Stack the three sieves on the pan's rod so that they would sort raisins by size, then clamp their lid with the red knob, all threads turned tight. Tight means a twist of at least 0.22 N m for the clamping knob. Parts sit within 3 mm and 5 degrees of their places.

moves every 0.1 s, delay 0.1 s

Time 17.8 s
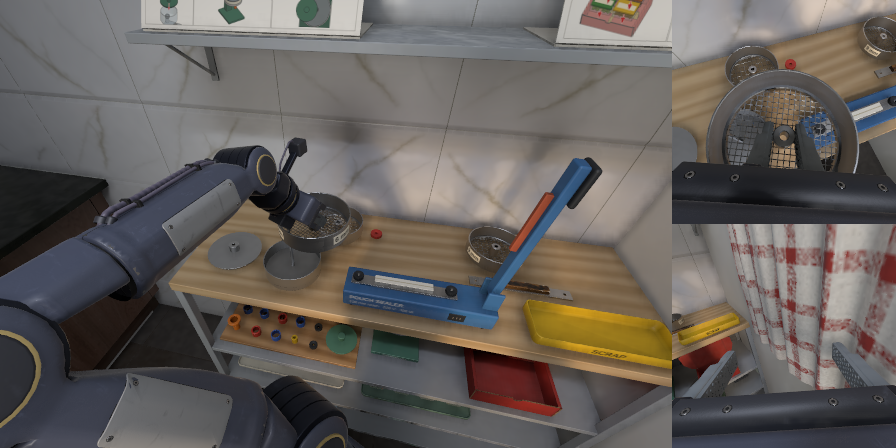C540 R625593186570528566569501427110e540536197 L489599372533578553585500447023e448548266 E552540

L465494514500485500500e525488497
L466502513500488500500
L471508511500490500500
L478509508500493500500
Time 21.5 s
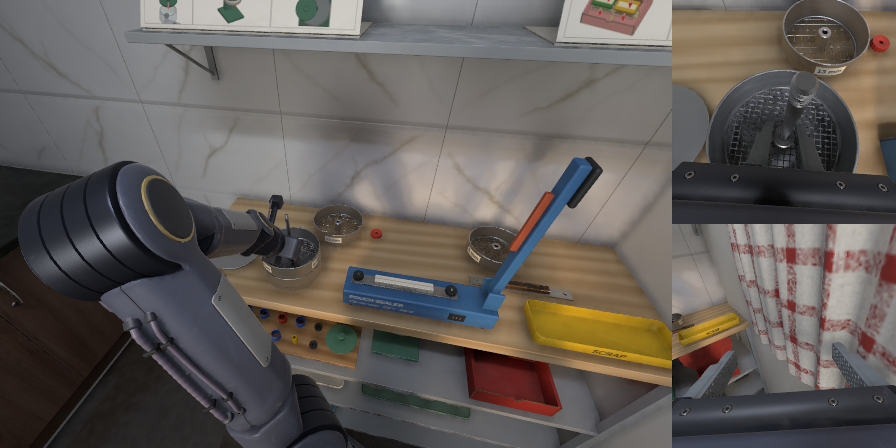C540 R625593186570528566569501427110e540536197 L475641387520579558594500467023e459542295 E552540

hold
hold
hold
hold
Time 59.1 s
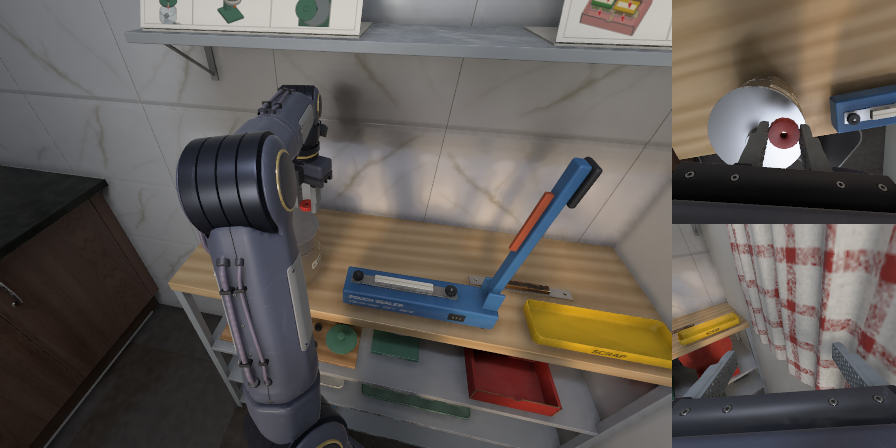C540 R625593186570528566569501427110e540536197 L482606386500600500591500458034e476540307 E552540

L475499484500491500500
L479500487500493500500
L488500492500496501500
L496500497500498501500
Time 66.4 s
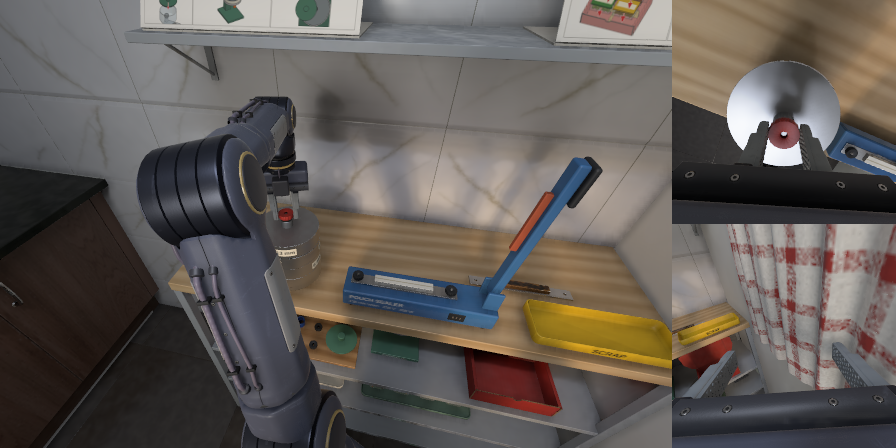C540 R625593186570528566569501427110e540536197 L474611385500600500599500512046e473541308 E552540

hold
L500499499500486500500
L499499499500463500500
L499499499500448500500
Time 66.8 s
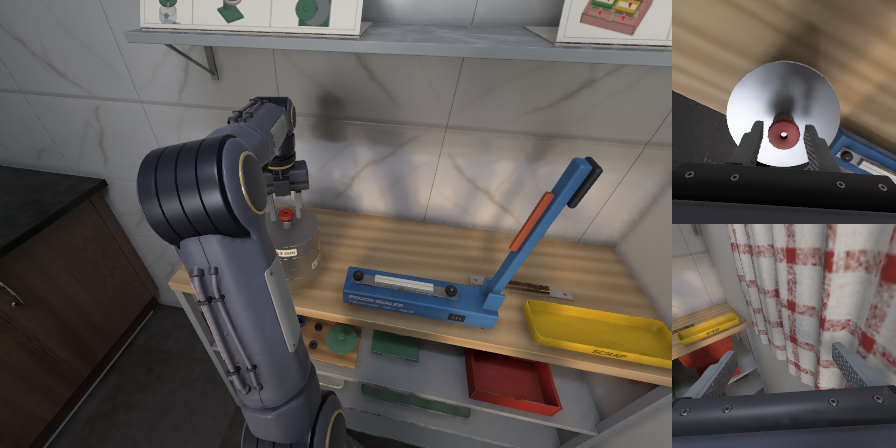C540 R625593186570528566569501427110e540536197 L474611385500600500593500537046e473541308 E552540

L500499499500445500500
L500499499500443500500
L500500499500443500500
L500500499500443500500
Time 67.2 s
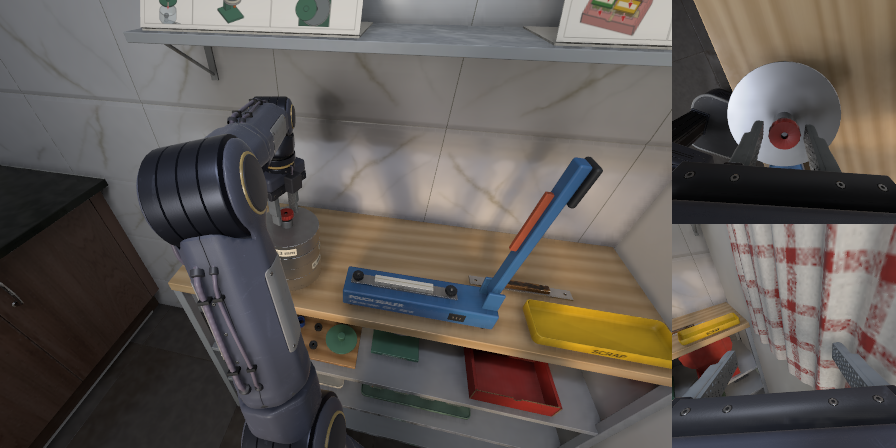C540 R625593186570528566569501427110e540536197 L474611385500600500536500593046e473541308 E552540

L500500499500444500500
L500499499500444500500
L500499499500443500500
L500499499500442500500
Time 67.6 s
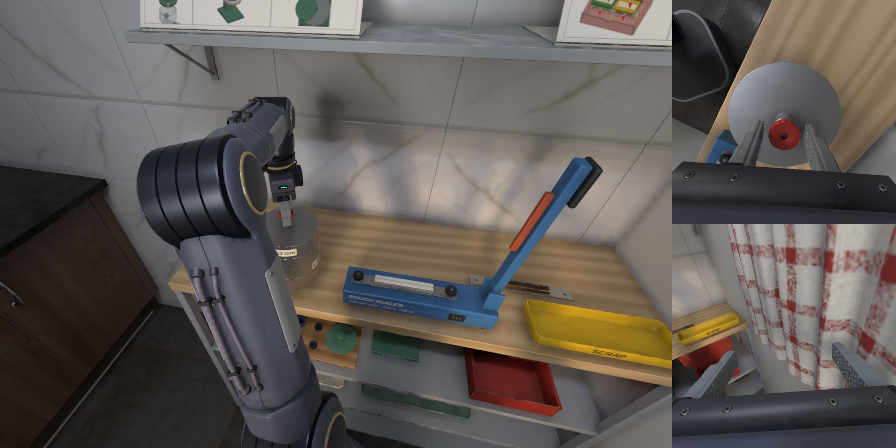C540 R625593186570528566569501427110e540536197 L474611385500600500456500590046e474541307 E552540

L501500499500442500500
L501500499500444500500
L500500500500445500500
L500499500500444500500
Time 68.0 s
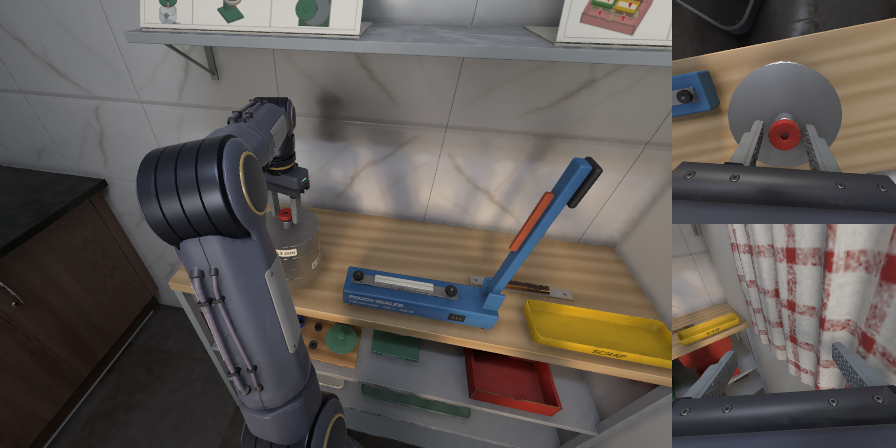C540 R625593186570528566569501427110e540536197 L474611385500600500404500527046e474541307 E552540

L500499500500442500500
L500499499500443500500
L500500499500444500500
L500500499500443500500
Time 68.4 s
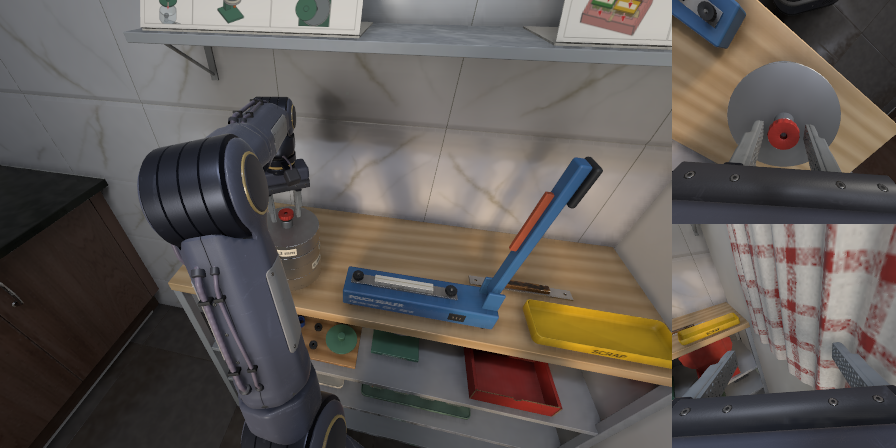C540 R625593186570528566569501427110e540536197 L474611385500600500411500455046e474541307 E552540

L500500500500443500500
L500499500500443500500
L500499499501444500500
L500499499501443500500
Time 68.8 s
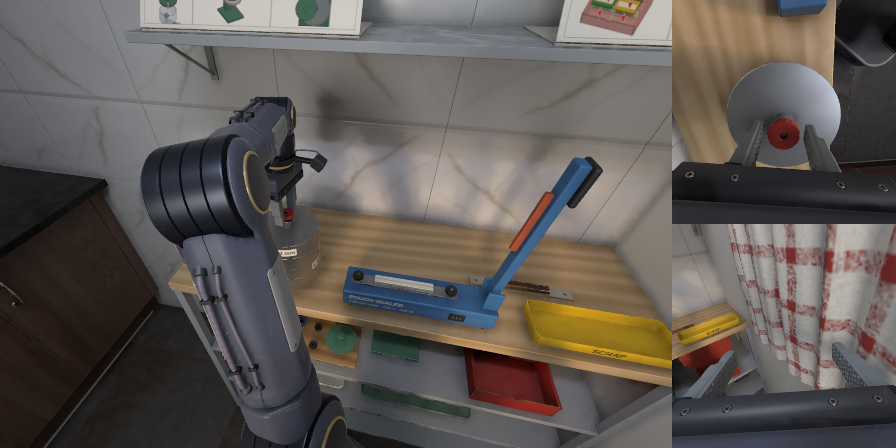C540 R625593186570528566569501427110e540536197 L474611385500600500484500401046e474541307 E552540

L500499499500444499500
L500500500500443499500
L500500500500444500500
L501499499500458500500
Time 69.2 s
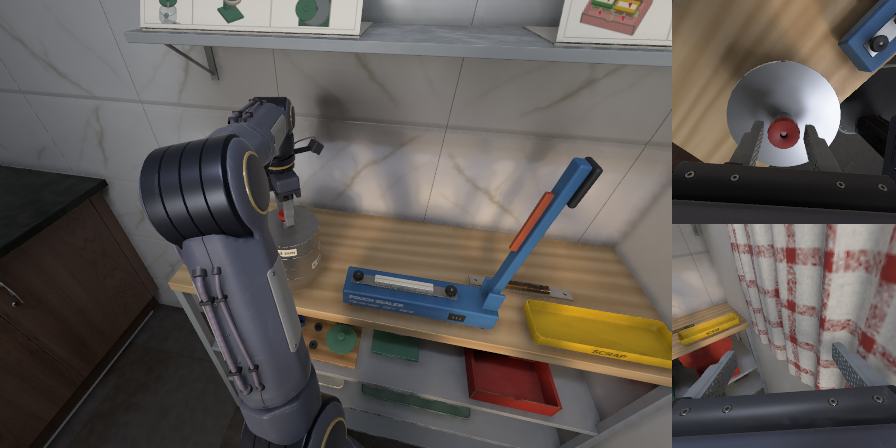C540 R625593186570528566569501427110e540536197 L474611385500600500563500422046e474541308 E552540

L500499499500480500500
hold
L500500500500500500460
L500499500500501500460
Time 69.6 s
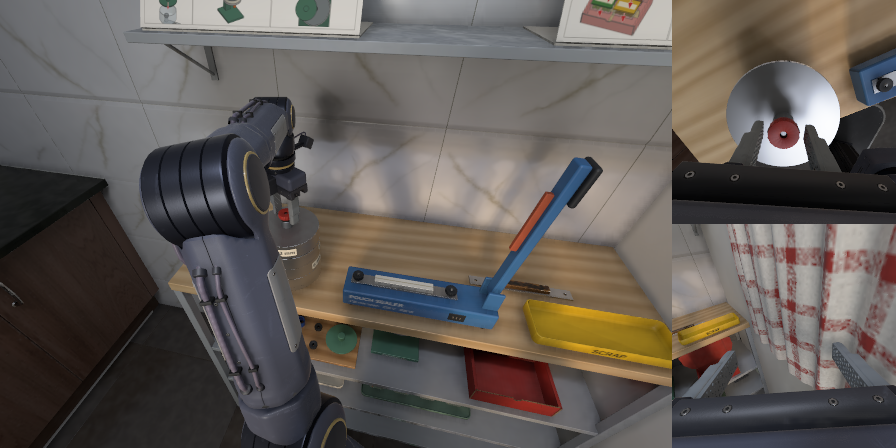C540 R625593186570528566569501427110e540536197 L474611385500600500575500434046e474541308 E552540

L500499499500500500460
hold
hold
L500500499500501500464
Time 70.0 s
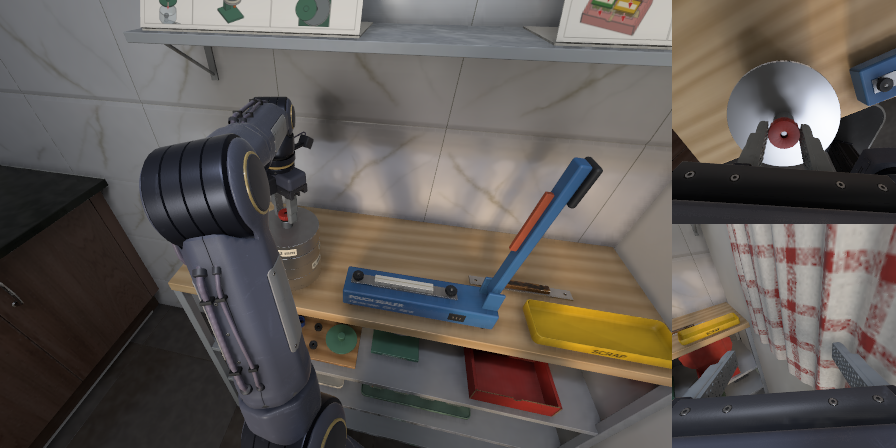C540 R625593186570528566569501427110e540536197 L474611385500600500575500434035e474541308 E552540

hold
L500500499500514500500
L500500499500537500500
L501500499500552500500
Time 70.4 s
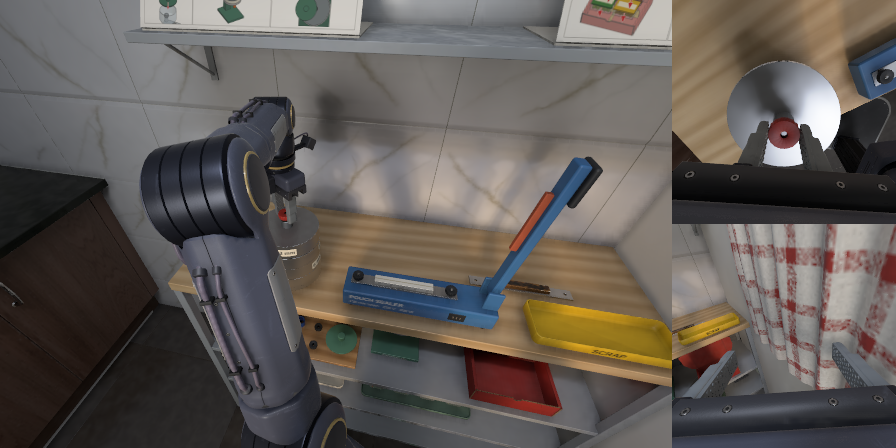C540 R625593186570528566569501427110e540536197 L474611385500600500557500418034e474541308 E552540

L501500499500557500500
L501500499500557500500
L501500499500558500500
L501500499500556500500
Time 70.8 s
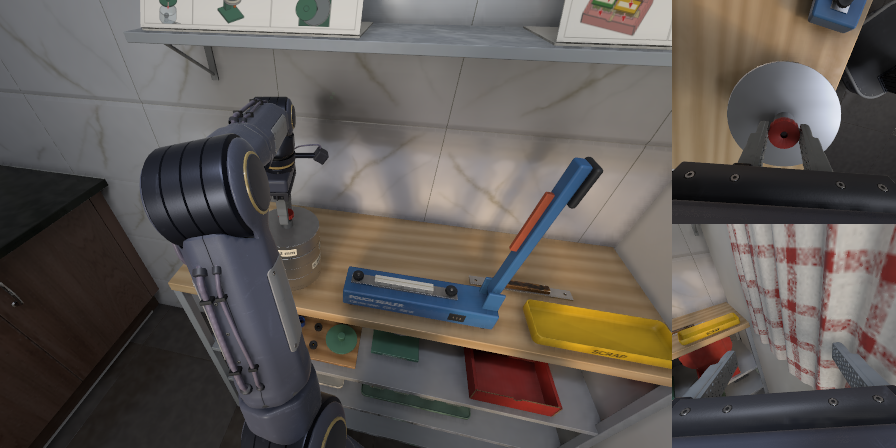C540 R625593186570528566569501427110e540536197 L474611385500600500477500403034e474541308 E552540

L501500498500557500500
L501500498500557500500
L501500498500557500500
L500500498500556500500
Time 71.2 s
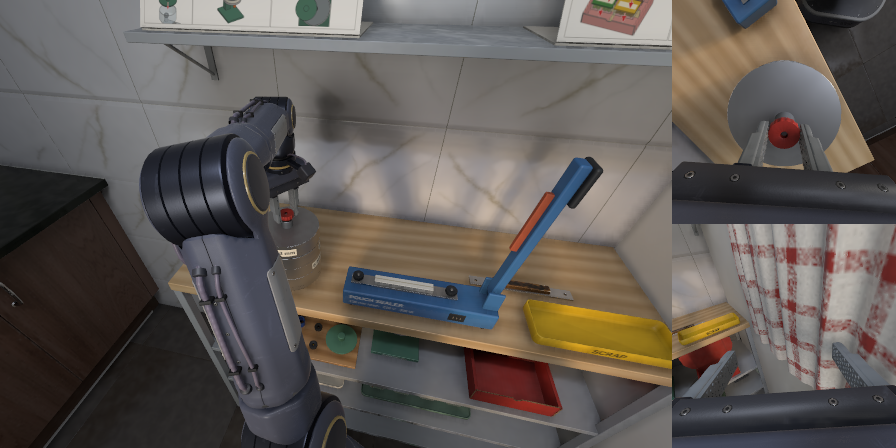C540 R625593186570528566569501427110e540536197 L474611385500600500412500452034e474541308 E552540

L500500498500557500500
L500500498500557500500
L500500498500556500500
L500500498500558500500
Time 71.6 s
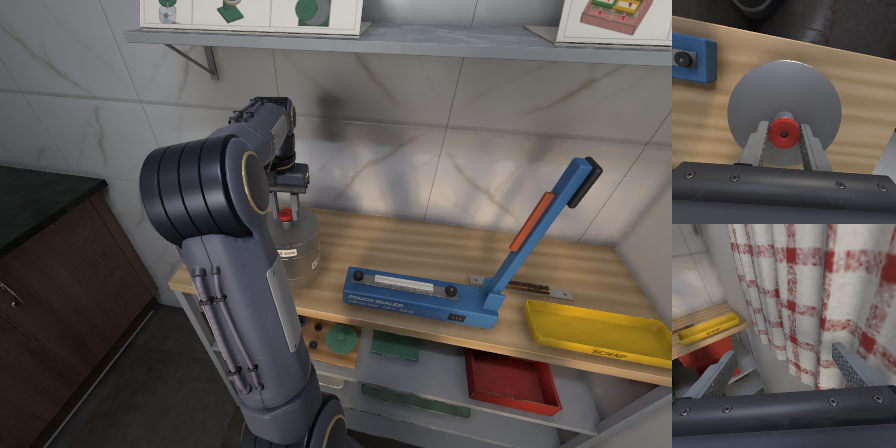C540 R625593186570528566569501427110e540536197 L474611385500600500405500532034e474541308 E552540

L500500498500558500500
L500500498500558500500
L500500498500556500500
L499500498500556500500
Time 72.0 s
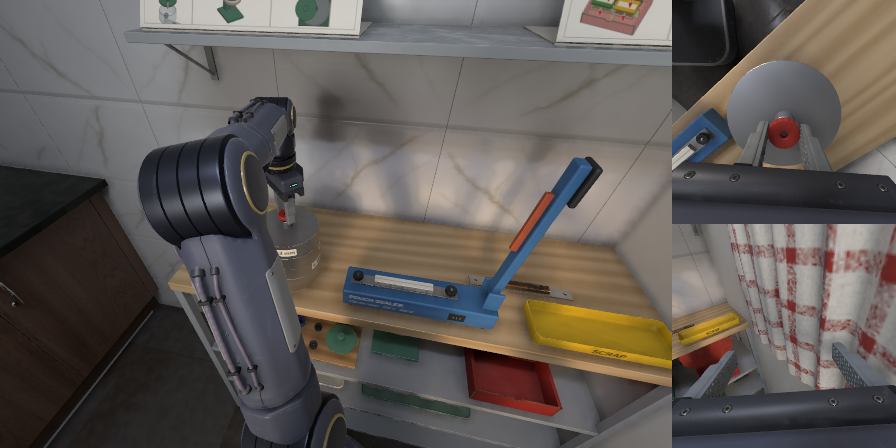C540 R625593186570528566569501427110e540536197 L474611385500600500461500592034e474541307 E552540

L499500498500557500500
L499500498500557500500
L499500499500557500500
L499500499500558500500
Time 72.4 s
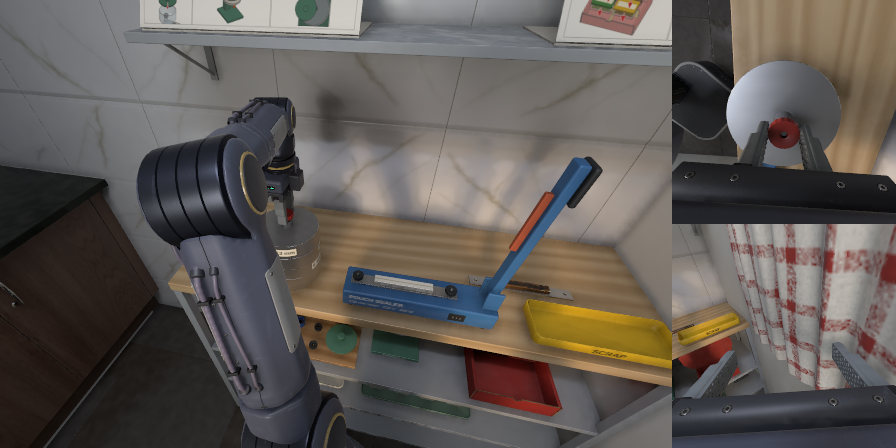C540 R625593186570528566569501427110e540536197 L474611385500600500542500591034e473541307 E552540

L499500499500557500500
L499500499500556500500
L500500499500557500500
L500500499500543500500
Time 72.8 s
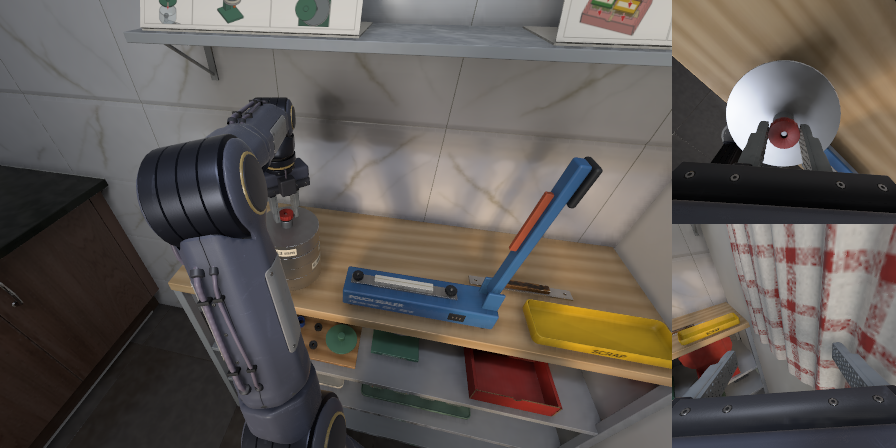C540 R625593186570528566569501427110e540536197 L474611385500600500595500530034e473541307 E552540

L500500499500521500500
hold
hold
L500500499500500500511
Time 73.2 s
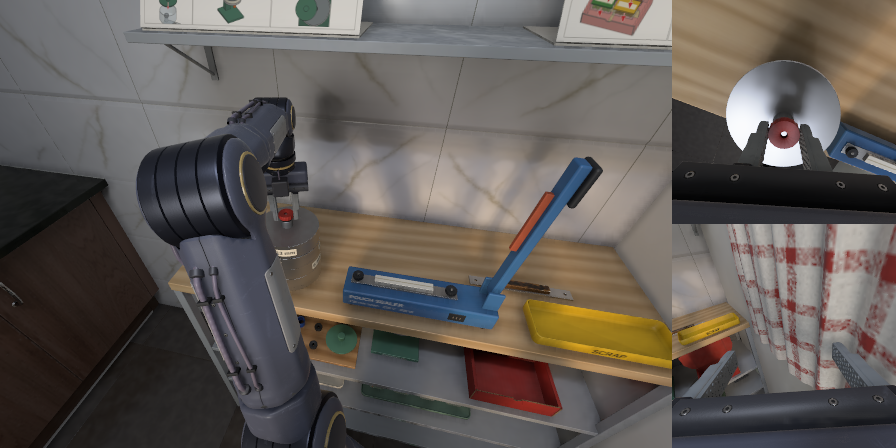C540 R625593186570528566569501427110e540536197 L474611385500600500599500512034e473541307 E552540

hold
hold
hold
L500499500500499500500
L500499500500485500500
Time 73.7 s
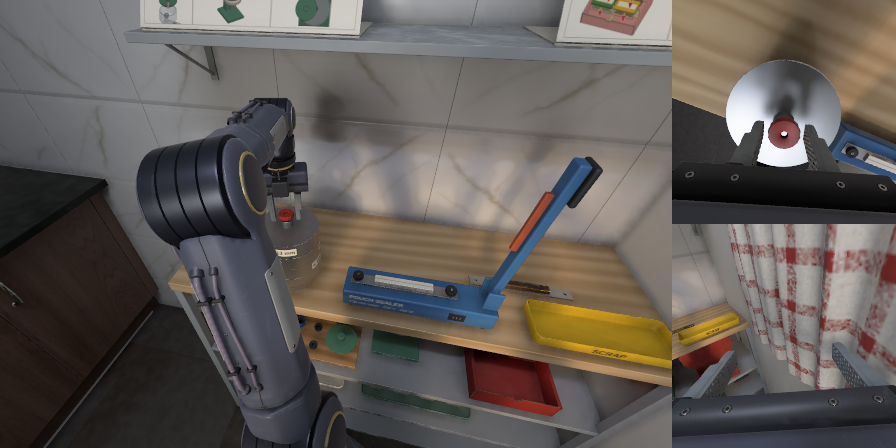C540 R625593186570528566569501427110e540536197 L474611385500600500599500512045e473541308 E552540

L500499500500463500500
L500499499500448500500
L500499499500443500500
L500500499500444500500
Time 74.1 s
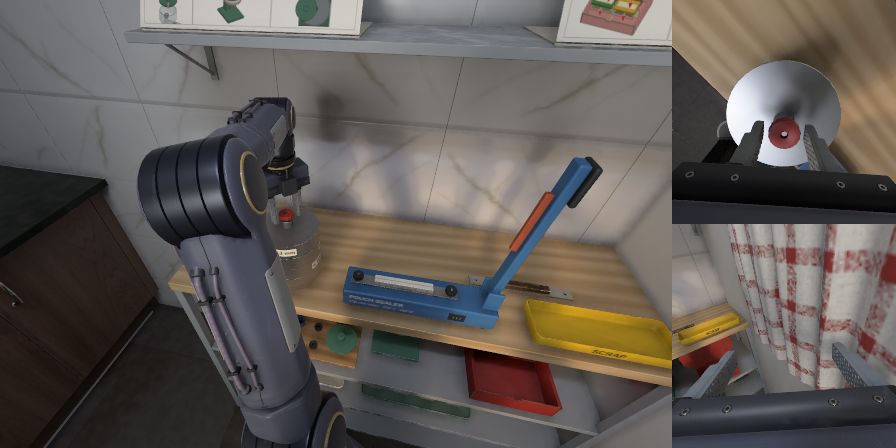C540 R625593186570528566569501427110e540536197 L474611385500600500571500570045e474541307 E552540

L500500500500443500500
L500499500500442500500
L500499499500443500500
L500500499500444500500
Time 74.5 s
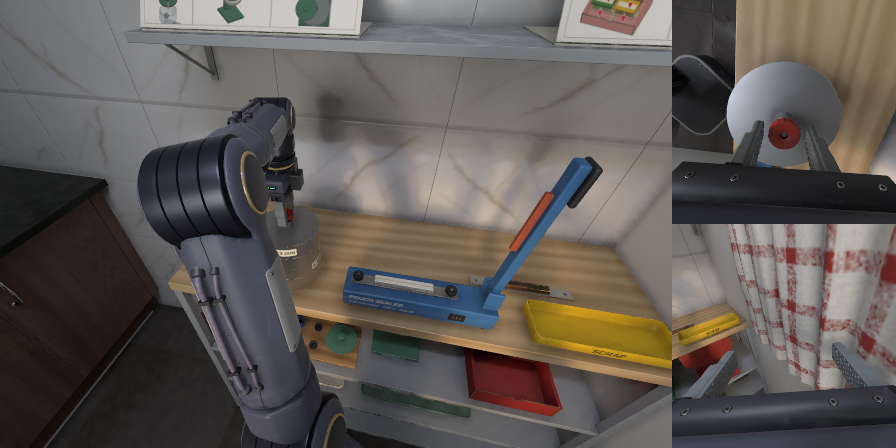C540 R625593186570528566569501427110e540536197 L474611385500600500495500600045e474541307 E552540

L500500499500443500500
L500500500500442500500
L500499500500444500500
L500499499500443500500
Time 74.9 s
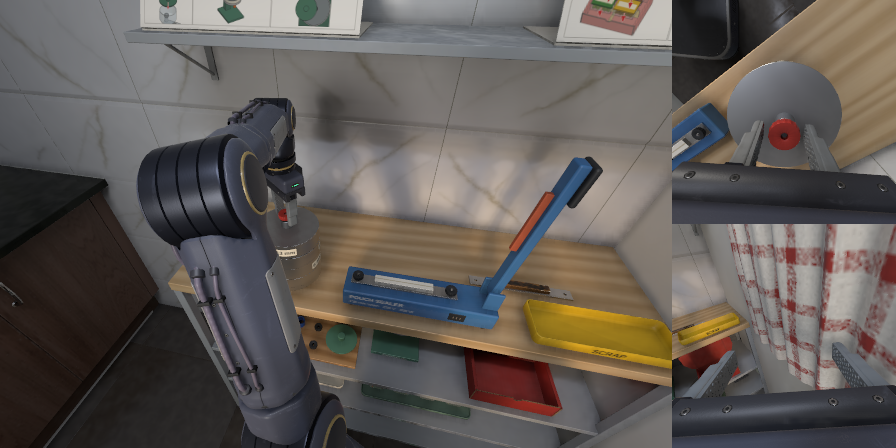C540 R625593186570528566569501427110e540536197 L474611385500600500422500563045e474541307 E552540

L500499499500443500500
L500499499500443500500
L500500499500444499500
L500500499500443499500
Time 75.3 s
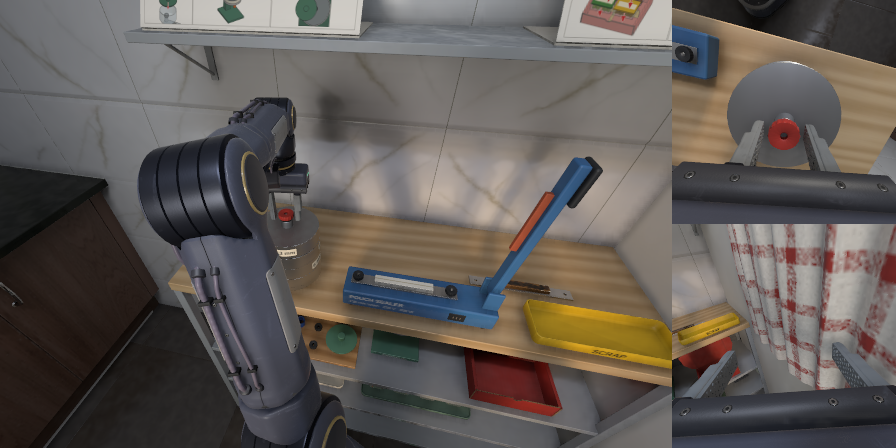C540 R625593186570528566569501427110e540536197 L474611385500600500401500485045e474541307 E552540

L500499500500443500500
L500499500500443500500
L500500499500443500500
L500500499500443500500
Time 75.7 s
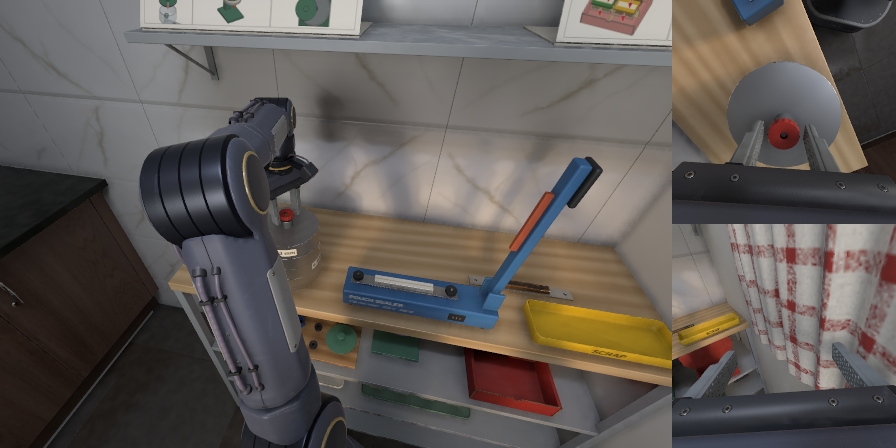C540 R625593186570528566569501427110e540536197 L474611385500600500445500416045e474541307 E552540

L500499499500443500500
L500499500500443500500
L500499500500444500500
L500500499501443500500
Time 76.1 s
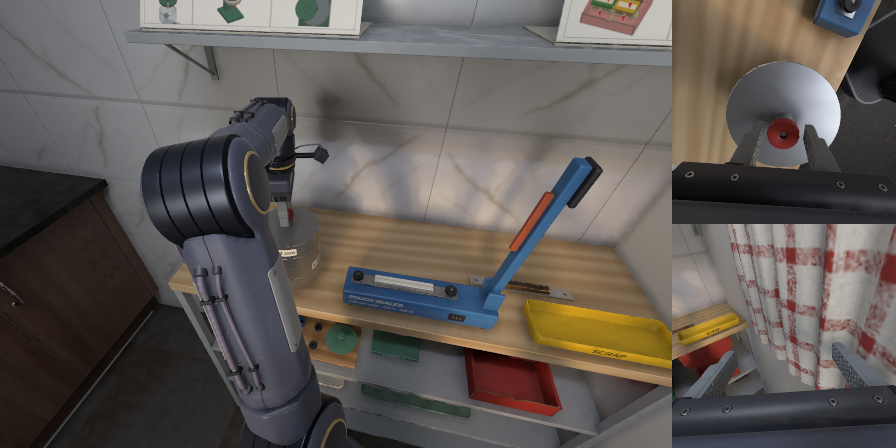C540 R625593186570528566569501427110e540536197 L474611385500600499526499403045e474541308 E552540

L500499499501444500500
L500499499500458499500
L500500500500480500500
L500500500
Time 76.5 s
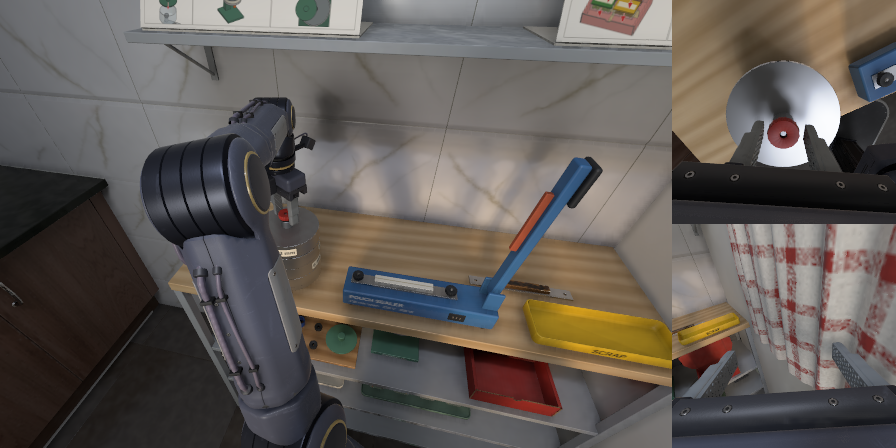C540 R625593186570528566569501427110e540536197 L474611385500600500575500434045e474541308 E552540

L500499499500500500460
L500499499500500500460
L500499499500500500460
L500500499500501500460
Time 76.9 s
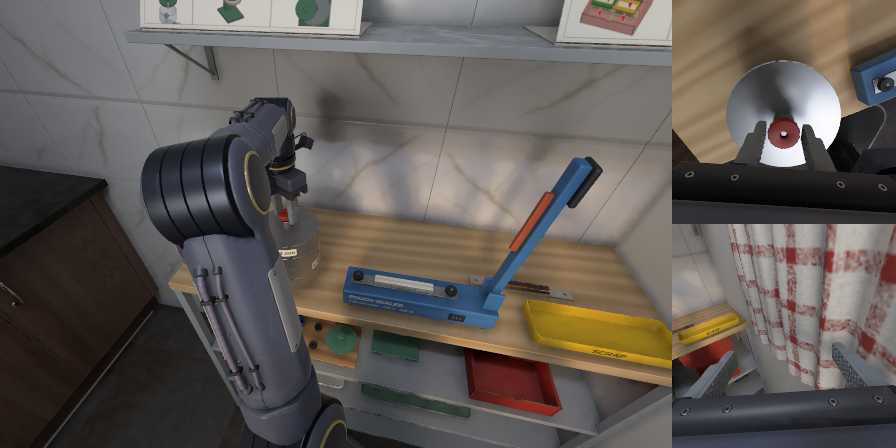C540 R625593186570528566569501427110e540536197 L474611385500600500575500434034e474541307 E552540

hold
L500500499500514500500
L500500499500537500500
L501500499500552500500
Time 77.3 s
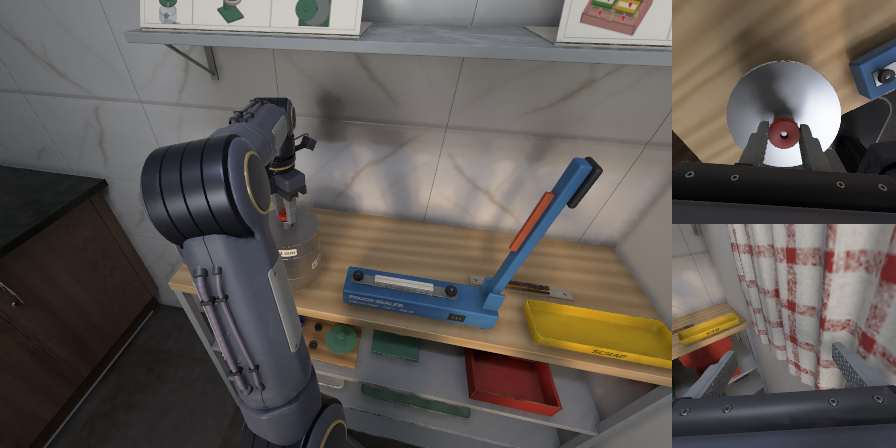C540 R625593186570528566569501427110e540536197 L474611385500600500556500417034e474541307 E552540

L501500499500556500500
L501500499500557500500
L501500499500556500500
L501500499500557500500
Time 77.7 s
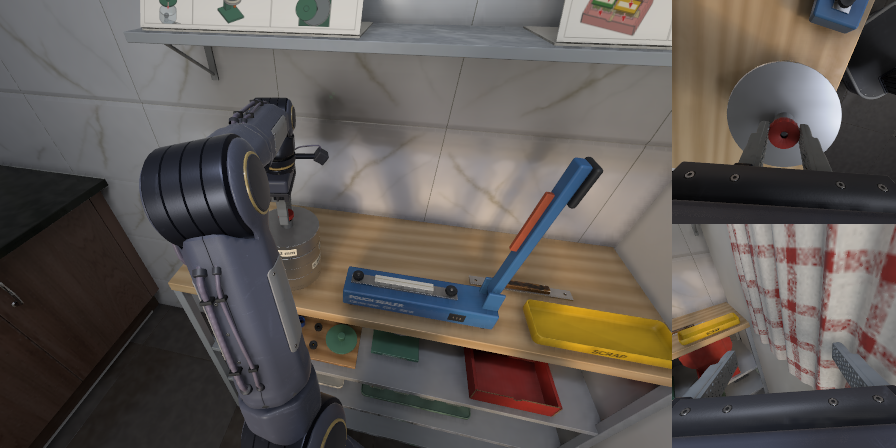C540 R625593186570528566569501427110e540536197 L474611385500600500478500402034e474541307 E552540

L501500498500558500500
L501500498500557500500
L501500498500557500500
L500500498500557500500
